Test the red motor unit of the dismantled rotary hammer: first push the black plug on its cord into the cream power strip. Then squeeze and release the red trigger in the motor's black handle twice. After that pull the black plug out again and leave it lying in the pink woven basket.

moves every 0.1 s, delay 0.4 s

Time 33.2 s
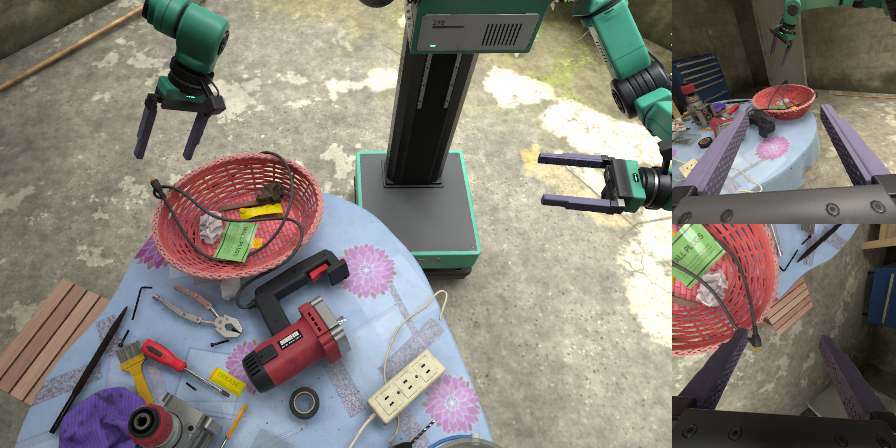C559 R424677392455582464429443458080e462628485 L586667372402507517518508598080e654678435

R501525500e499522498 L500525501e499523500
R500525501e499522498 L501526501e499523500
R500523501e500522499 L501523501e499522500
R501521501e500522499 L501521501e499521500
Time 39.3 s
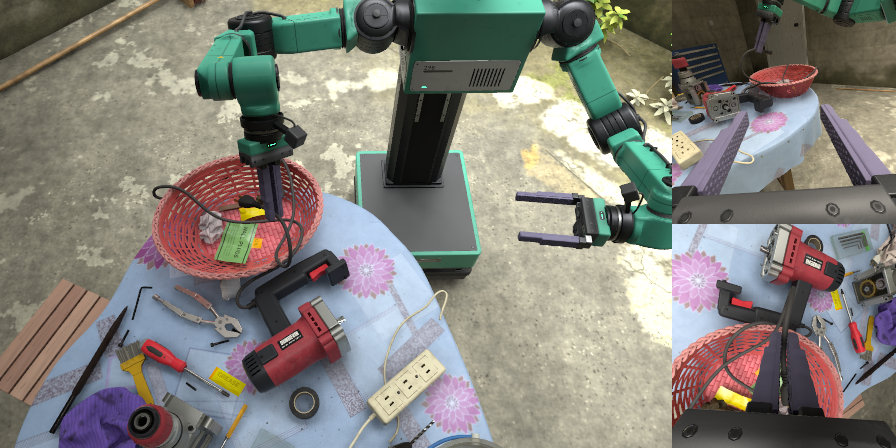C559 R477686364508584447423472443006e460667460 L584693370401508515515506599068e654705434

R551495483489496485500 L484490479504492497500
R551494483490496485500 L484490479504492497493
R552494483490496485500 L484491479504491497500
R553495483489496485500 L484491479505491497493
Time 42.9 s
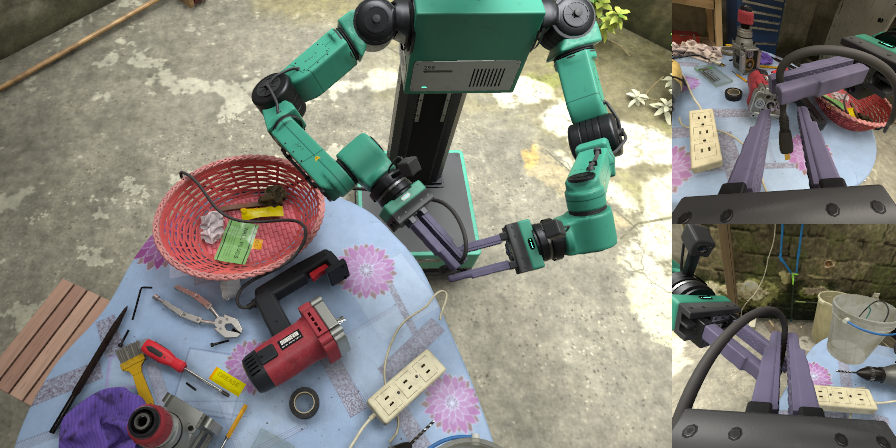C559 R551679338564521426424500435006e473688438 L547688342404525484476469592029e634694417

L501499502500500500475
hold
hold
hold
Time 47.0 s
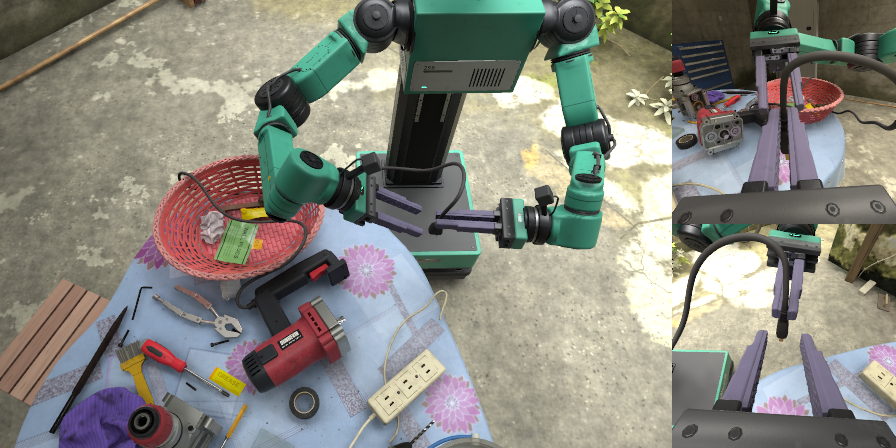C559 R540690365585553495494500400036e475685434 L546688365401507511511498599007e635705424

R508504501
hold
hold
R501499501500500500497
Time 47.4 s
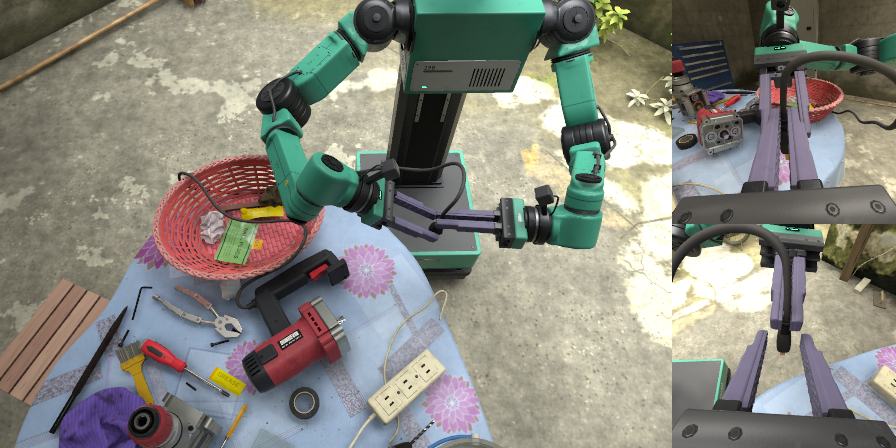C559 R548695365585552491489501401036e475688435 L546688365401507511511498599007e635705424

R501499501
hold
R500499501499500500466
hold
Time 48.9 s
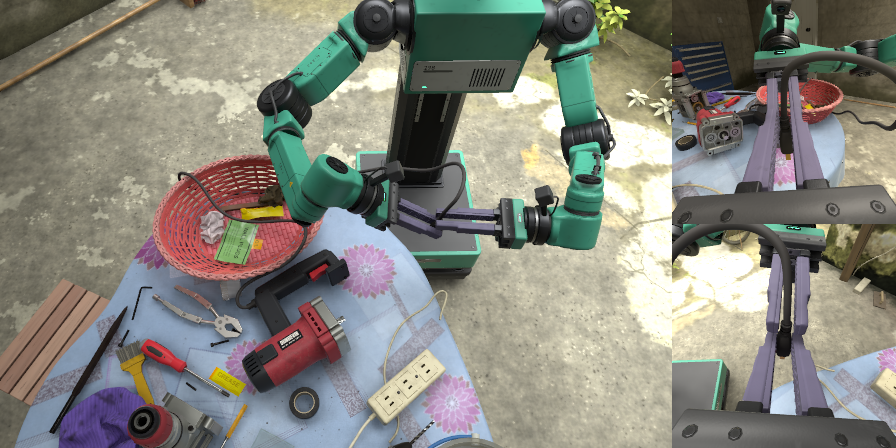C559 R549696365585552491489501401015e476689435 L546687365401506511511499599026e635705424

L508499500
L517498499
L526498498500499500500
R501499498500501500500 L529500493500497499500
R500499492500504500500 L528504486500494499500
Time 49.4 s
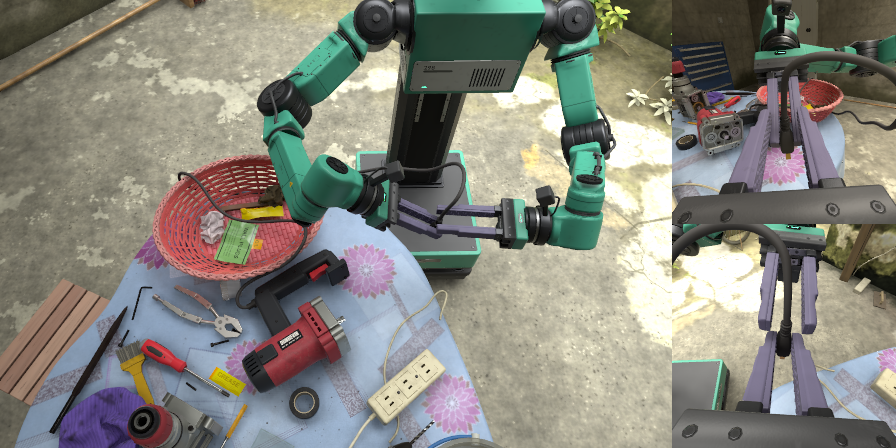C559 R549696365585552491489501401015e476689435 L547687365401506511511499599028e636705424

R499500481500509501500 L524508478500490499503
R498501469500514501500 L520511471500486498500
R496502461499518501500 L518513468500484498504
R496502459499519500500 L518514466500483498500
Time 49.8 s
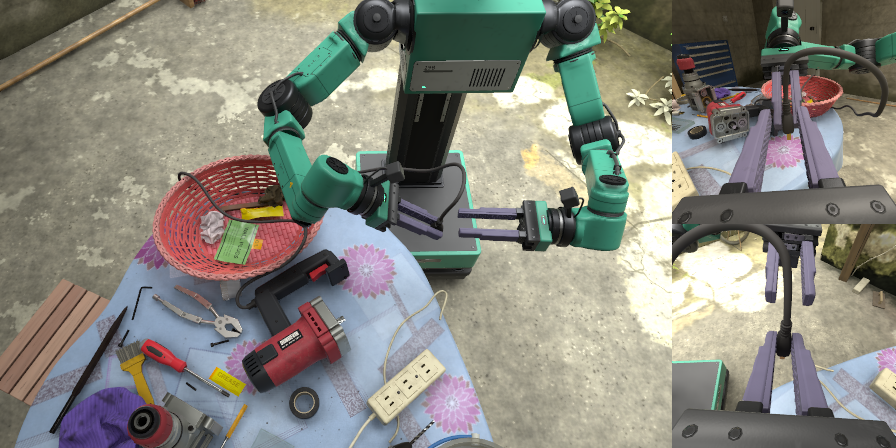C559 R549696364585552490488501401015e476689435 L557688362401507508508498600028e640704425

R495502458499520500500 L518514465499482498500
R495501456499520501500 L518514466500483498500
R494502455499521501500 L518513467500483498503e503499501
R494503454499521501500 L517512468500484498500
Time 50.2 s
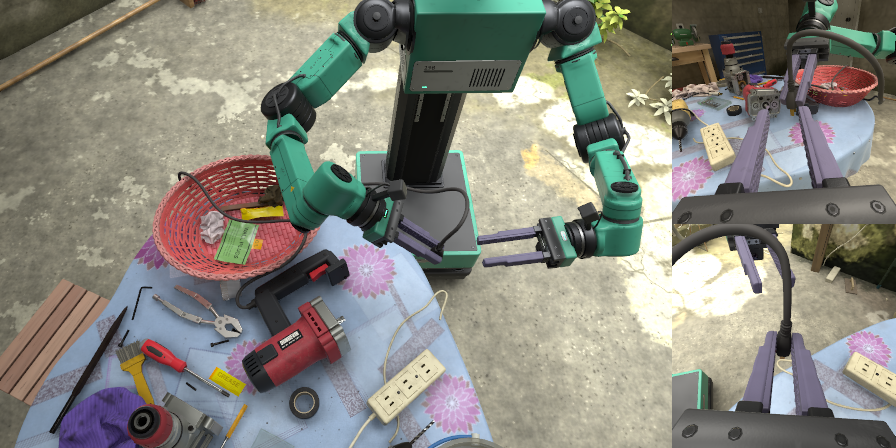C559 R548697350580553473468501405015e478688432 L565693349401509487487498599032e643705427

R494507454499519501500 L515510474500486498500
R495513456499517501500 L510507483500490498500
R496520463499514501500 L506504491500494499500
R498526473499510501500
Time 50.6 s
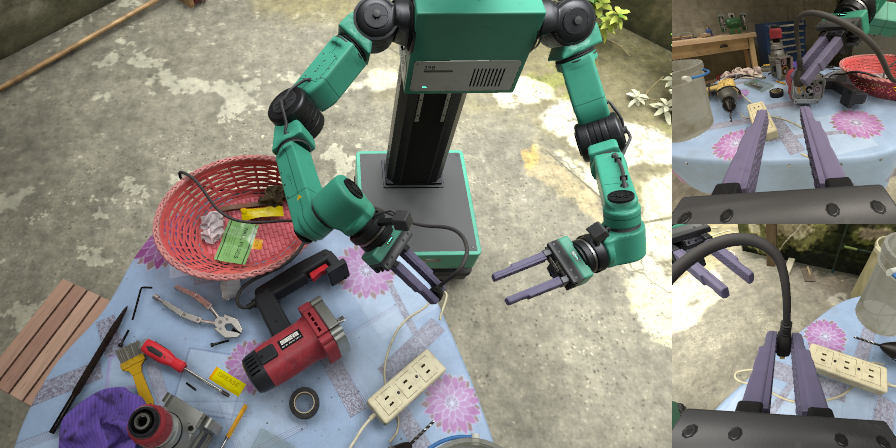C559 R545699331569553451442500418015e482687427 L573699334408512464463499593035e644705428

R500530483
R502532491 L500499501
R503527496499501500500
R503519499
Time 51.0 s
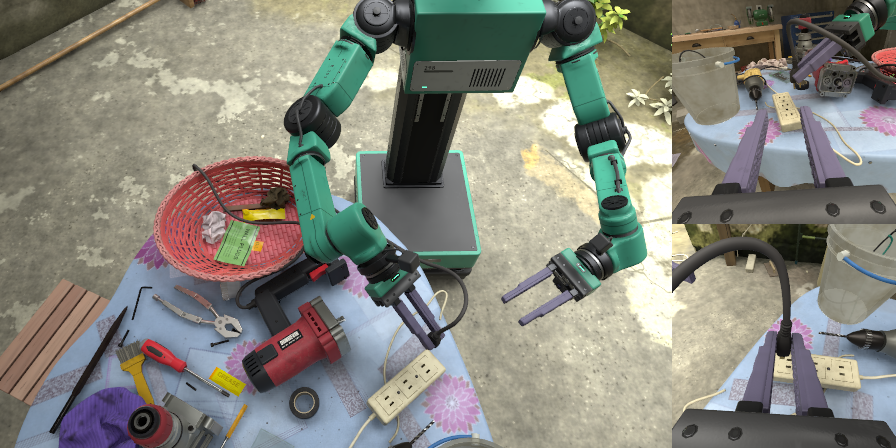C559 R543706313557554437426499433015e490686420 L577702327413514453452500588035e644705428

R501510501
hold
hold
hold
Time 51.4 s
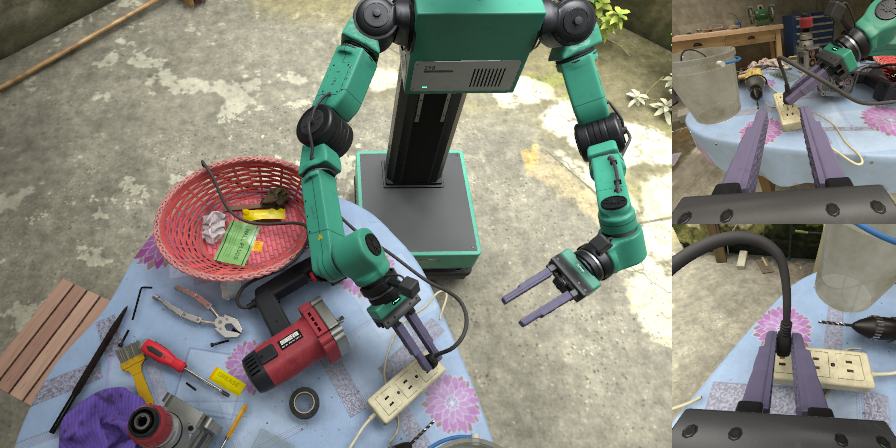C559 R544718309555553435424498435015e496690419 L577702327413514452452500588035e644705428

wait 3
R501498501
hold
R500498501
hold
hold
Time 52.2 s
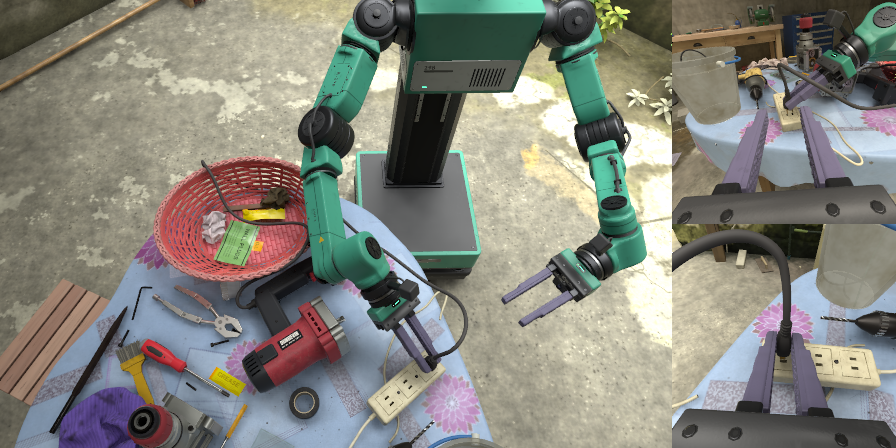C559 R544720309555553435424498435015e497691419 L577702327413514452452500588035e644705428

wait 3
R500499502500501500500
R500500502499502499500
R500502501498502497500
R499502501497501497500
R499504501498501498500
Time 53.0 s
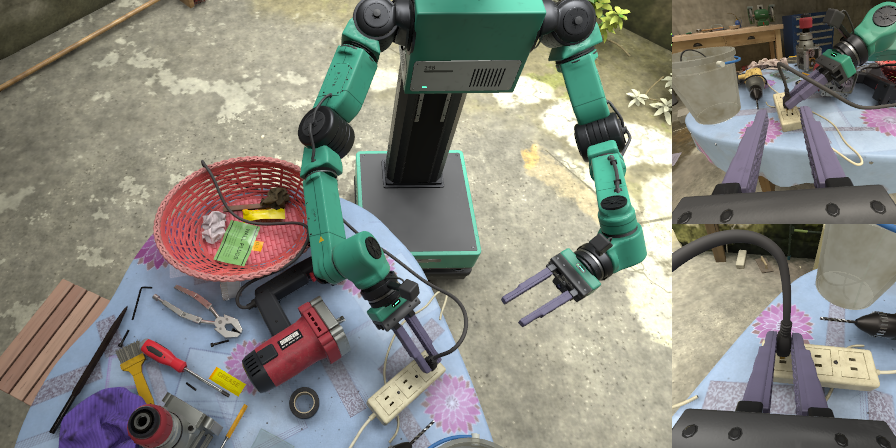C559 R544720309554553435424498435015e497691419 L577702327413514452452500588035e644705428

R500504501
R501504501
R501504501
R500505501
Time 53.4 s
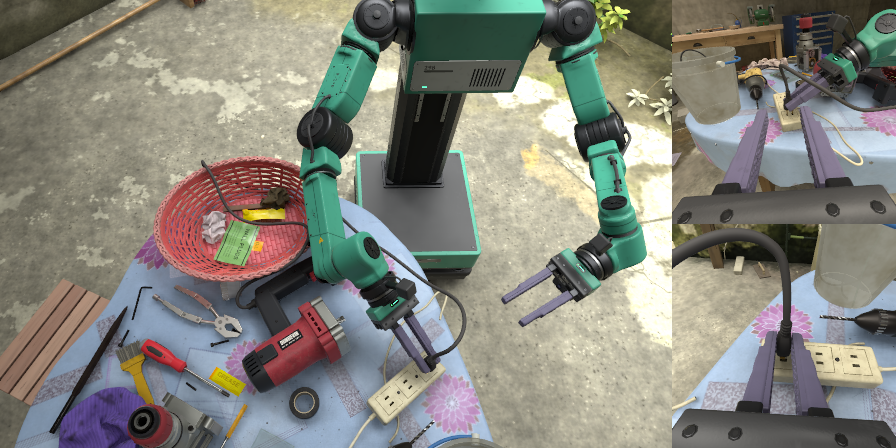C559 R544721309555550433423499436015e496693420 L577702327413514452452500588035e644705428

R500506502
R500507501
R501506501
R500499501500500500500
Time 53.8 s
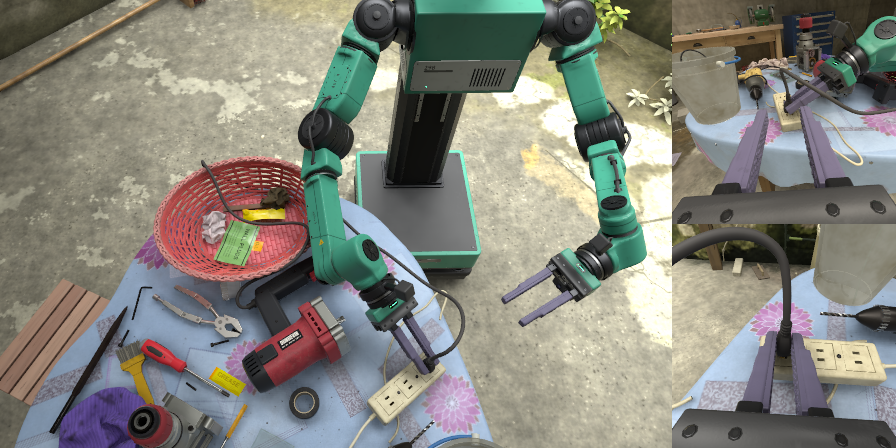C559 R544723309555549432422499437015e497695421 L577702327413514452452500588035e644705428

hold
hold
hold
hold
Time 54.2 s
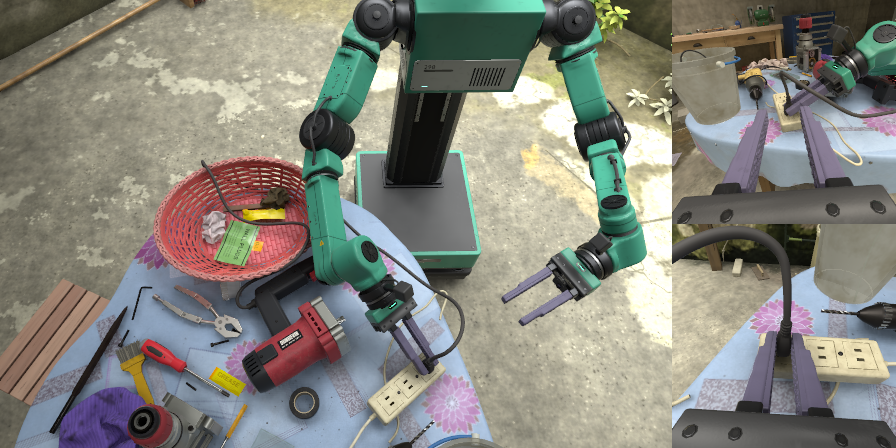C559 R543724309555548432422499437015e497696421 L577702327413514452452500588035e644705428

hold
R501500501 L495503501500498500500
R501501501 L488508500499496501497
R500503502 L478514499499492502500
R500504501 L471519497499489503500
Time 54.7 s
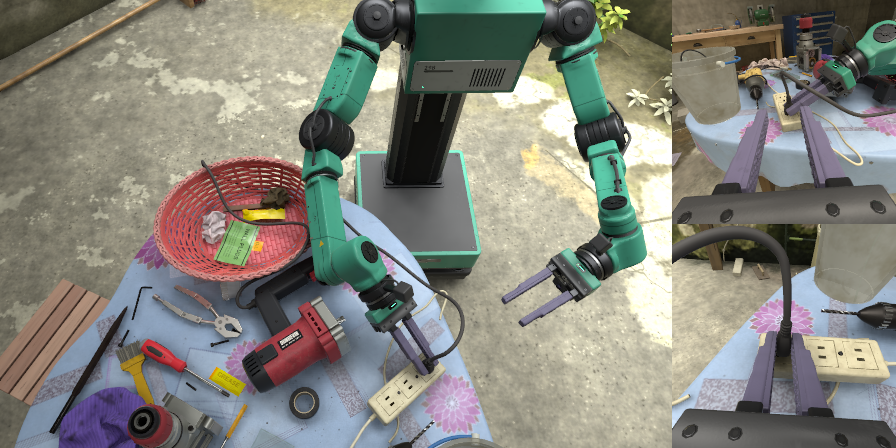C559 R543725309555549432423499437015e497695421 L577702327413514452452500588035e644705428

R500505501 L467518493498489503500
R500506501 L466515489498490503500
L467511484499492502500
L468506479499494501500
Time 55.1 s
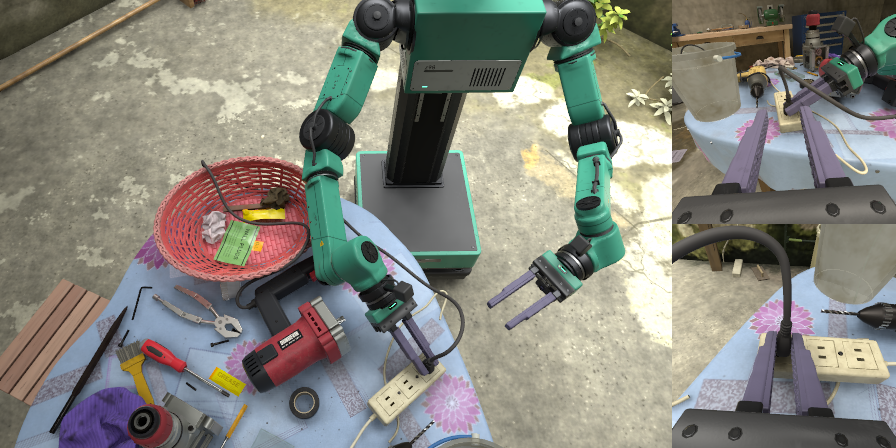C559 R544725309555548431422499437015e497696421 L569708326418512444443499582035e640710431

L471503477499496500494
L474502478499497500500
L478502480
L482502483500498500500
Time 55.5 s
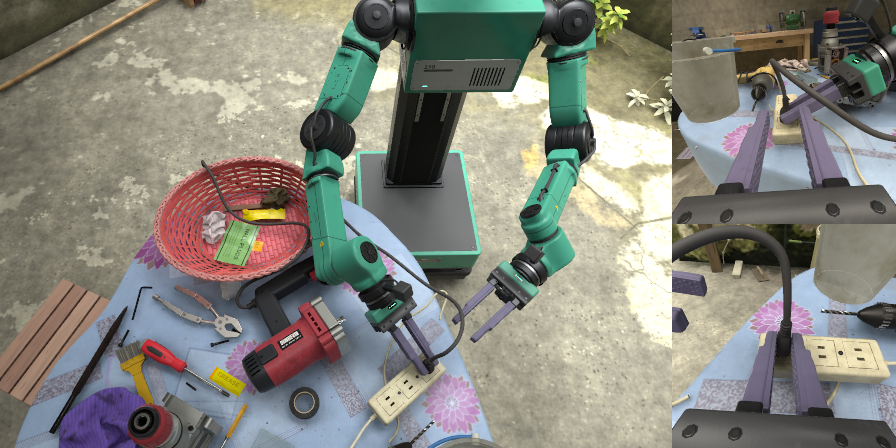C559 R544725309555547431422499437015e498696421 L556713321424508435435499576032e631712430

L487500487
L492500492
L497500497501500500500
L500500499
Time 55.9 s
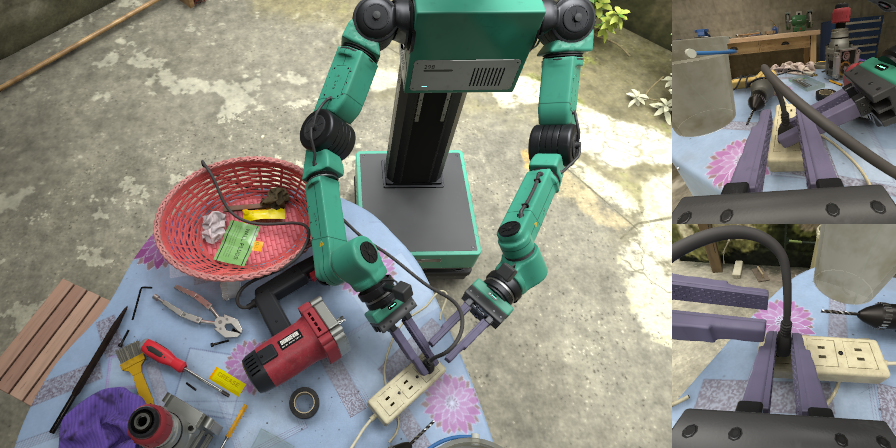C559 R543725309555547431422499437015e498696421 L545714312426507433433500574026e618705423

hold
L500499500500500500497
hold
L501499501
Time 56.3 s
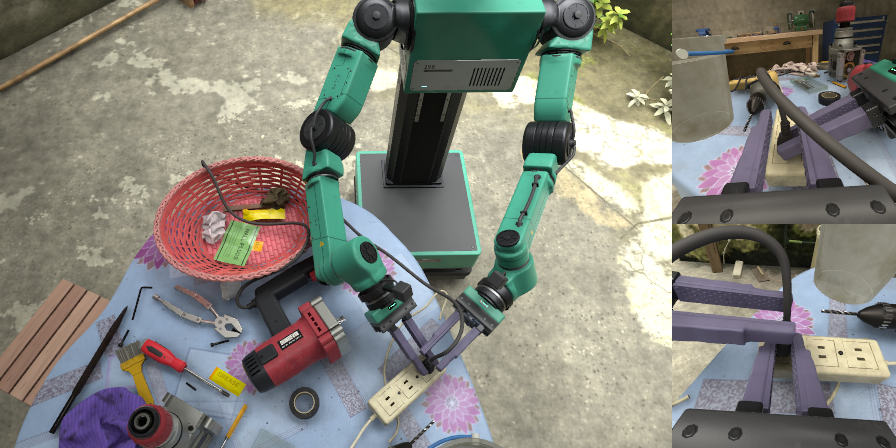C559 R544725309555547431422499437015e498696421 L542714310427507432432499573026e612700419

hold
L501500501500500500477
hold
hold
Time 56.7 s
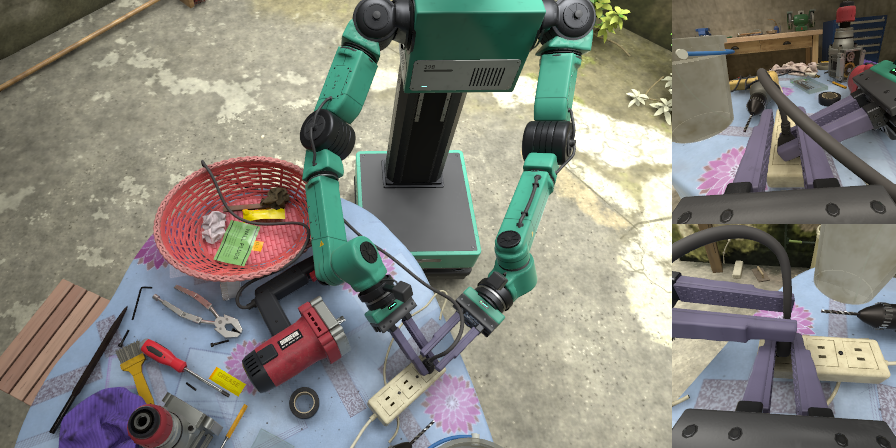C559 R544725309555547431422499437015e498696421 L542714309427507432432499574023e612699419

hold
hold
hold
hold
hold
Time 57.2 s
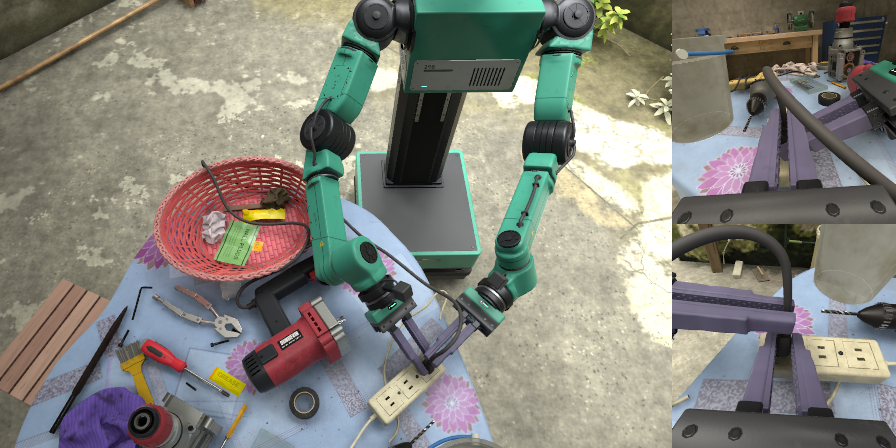C559 R544725309555547431422499437015e498696421 L542714309427507432432499574006e612699419

L501500500
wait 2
R500507501502500502500 L501501500
R500509501
R500511502503500503500 L501502500
R500512502504500503500 L501502500
R500513502504500503500 L501502500
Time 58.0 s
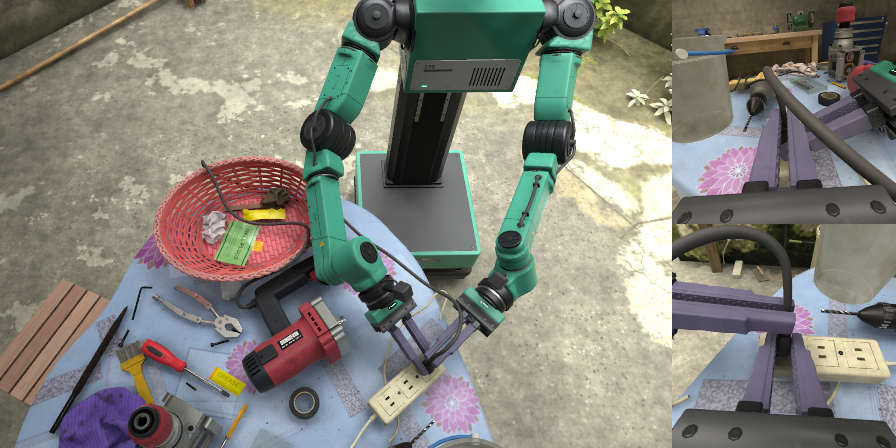C559 R544725309555547431422499437015e498696421 L542714309426507433432499574006e612699419

R500513501
R500511502503500502500
L500499500
R500509502502500501500
